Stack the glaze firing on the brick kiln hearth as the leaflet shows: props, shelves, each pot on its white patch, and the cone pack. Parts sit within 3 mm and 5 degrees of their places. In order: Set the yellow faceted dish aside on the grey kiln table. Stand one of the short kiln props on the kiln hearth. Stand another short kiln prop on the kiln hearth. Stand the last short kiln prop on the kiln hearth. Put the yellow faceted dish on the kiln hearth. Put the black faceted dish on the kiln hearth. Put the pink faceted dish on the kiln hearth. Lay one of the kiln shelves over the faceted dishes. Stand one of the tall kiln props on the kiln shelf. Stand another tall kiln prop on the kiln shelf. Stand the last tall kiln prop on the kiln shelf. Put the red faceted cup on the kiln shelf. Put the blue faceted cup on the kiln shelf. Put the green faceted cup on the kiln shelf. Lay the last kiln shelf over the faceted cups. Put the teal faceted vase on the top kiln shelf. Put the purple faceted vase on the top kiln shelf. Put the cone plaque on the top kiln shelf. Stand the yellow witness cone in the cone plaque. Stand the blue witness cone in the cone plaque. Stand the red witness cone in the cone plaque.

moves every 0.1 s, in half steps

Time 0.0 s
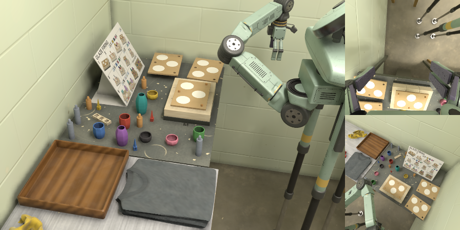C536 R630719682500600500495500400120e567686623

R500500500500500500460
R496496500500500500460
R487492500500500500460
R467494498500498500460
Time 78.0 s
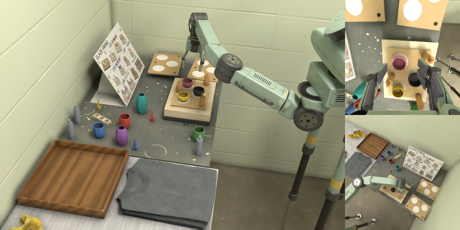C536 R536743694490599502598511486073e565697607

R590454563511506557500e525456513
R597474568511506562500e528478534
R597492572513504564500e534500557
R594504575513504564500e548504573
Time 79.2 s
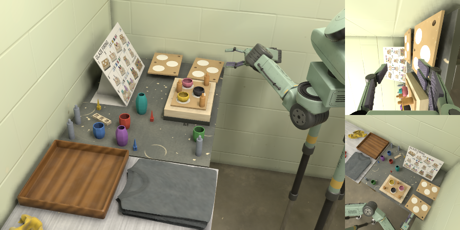C536 R588757738405516526515599496073e606709650

R514556514502500507500
R504538506499500502500
R499522502
hold
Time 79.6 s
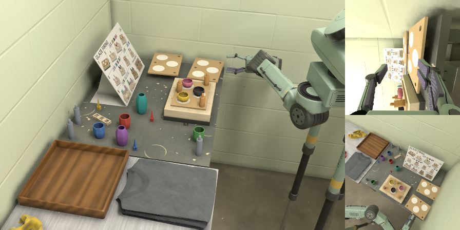C536 R590765740404512526511599497073e610717653

R498504499
hold
hold
hold
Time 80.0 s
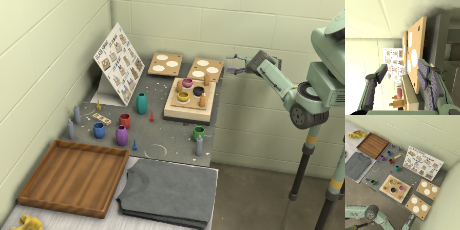C536 R590766740404512527512599497073e610717653

R498512499500500500460
R496526500500500500460
R491544501500500500460
R484556503500500500460
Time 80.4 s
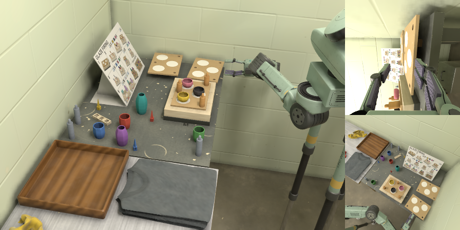C536 R588773740404512526512599497055e610721653

R470552506
R460536511
R457520514
R462510511
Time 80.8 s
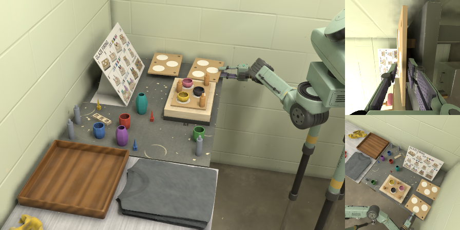C536 R580780743404512526512599497027e610727653

R471502509
R482502504
hold
hold
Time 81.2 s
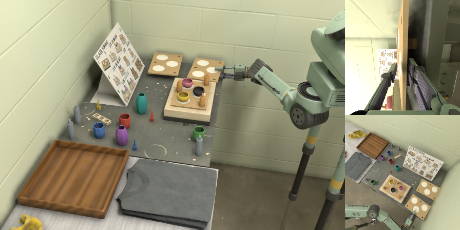C536 R577780743404512527512599497027e609728653

hold
hold
R500500500500500500473
hold
hold
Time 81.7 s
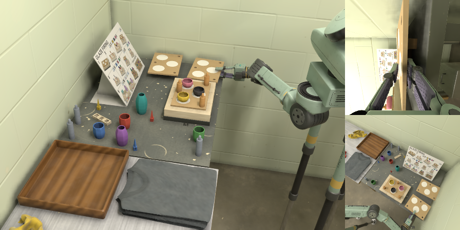C536 R577780743404512527512599497020e609728653

hold
hold
hold
hold
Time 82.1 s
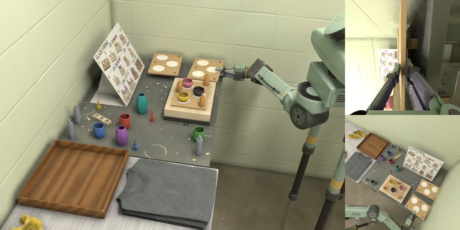C536 R576780743404511527511599497010e609728653

R500502500
R501498498
R500492494
R499474487501500498500
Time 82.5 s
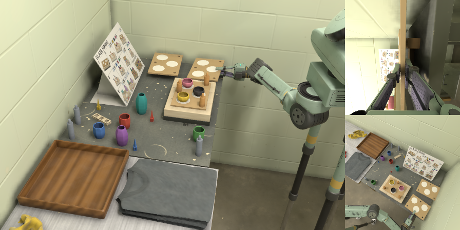C536 R576779743404510527510600497009e608727653

R496448477504498508500
R494416470506498517500
R492396465507502522500
R491384460506504519500
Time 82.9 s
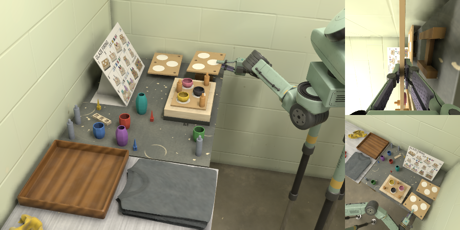C536 R576765737404503528503600499009e602715649

R488380457504506512500
R493382461502508505500
R498390465502508505500
R509400476502508505500
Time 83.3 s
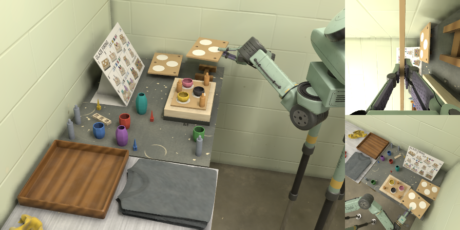C536 R575739728406500535500600500009e594695639

R521422491502508505500
R525442501502506505500
R520462503502504505500
R514480503
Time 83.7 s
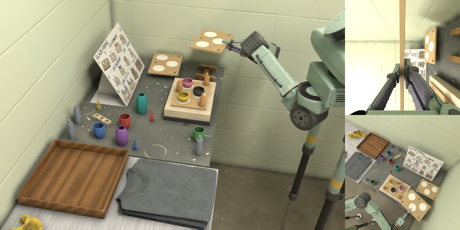C536 R579729727408500539500600500009e594687635

R506490502
hold
hold
R500496500502500505500
